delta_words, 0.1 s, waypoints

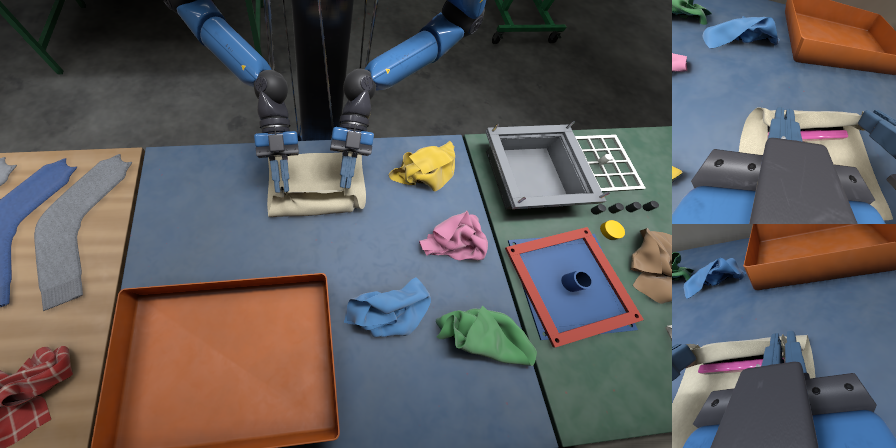R -93 630 355, 11 50 -86, -99 -3 -15, 10. L 59 630 371, -12 50 -86, -99 -6 10, 2. Base. Camera 704, 5 92 39, 100 -6 0

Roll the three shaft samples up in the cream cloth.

R left 1 down 3 away 4 tipaway 0 close 3 L down 3 away 5 tipaway 1 close 2 B500500500
